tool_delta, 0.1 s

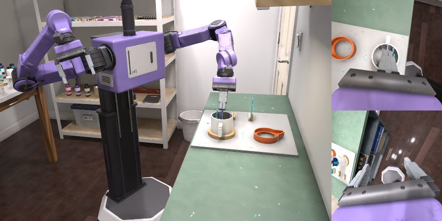R -327 271 1040, 30 90 -31, -93 21 -28, 94. L 215 449 1133, -15 83 -54, -96 0 27, 2. Base. Camera 584, -2 37 93, 100 4 0

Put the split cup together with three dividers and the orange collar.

R500500500 L488500518500500500498 B500500500
